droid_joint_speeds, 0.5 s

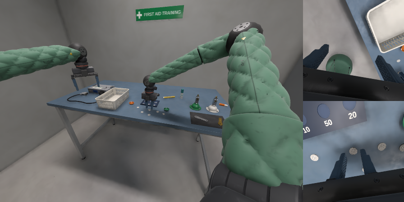R joints -34 131 18 110 117 -60 86, 708 -450 31, 0 0 -100, -82 -57 0, 32. L joints 107 11 -91 68 -76 98 -123, 894 -91 218, 0 0 -100, 0 -100 0, 110. Torso joints 503. Camera 137 -58 441, 72 -52 -46, -58 -81 0

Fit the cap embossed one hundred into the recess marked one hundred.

[-0.06, 0.00, -0.01, 0.00, -0.03, 0.05, 0.02, 0.71, 0.00, 0.00, 0.00, 0.00, 0.00, 0.00, 0.00, 0.00, 0.000]
